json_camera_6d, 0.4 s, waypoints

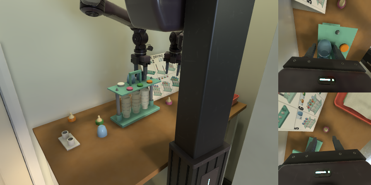R 198 -119 1092, -3 85 53, 94 21 -28, 53. L 9 -95 1038, 1 91 41, 68 29 -67, 58. Base. Camera 556, -1 -91 -41
{"right": {"position": [0.198, -0.119, 1.092], "rotation": [0.351, -0.486, 0.801, 0.936, 0.210, -0.283], "gripper": 0.053}, "left": {"position": [0.009, -0.095, 1.038], "rotation": [0.730, -0.289, 0.619, 0.684, 0.292, -0.669], "gripper": 0.058}, "base": [0.000, 0.000, 0.000]}

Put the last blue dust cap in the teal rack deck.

{"right": {"position": [0.199, -0.119, 1.092], "rotation": [0.351, -0.486, 0.800, 0.936, 0.210, -0.283], "gripper": 0.053}, "left": {"position": [0.008, -0.114, 1.030], "rotation": [0.730, -0.291, 0.619, 0.684, 0.293, -0.669], "gripper": 0.058}, "base": [0.000, 0.000, 0.000]}
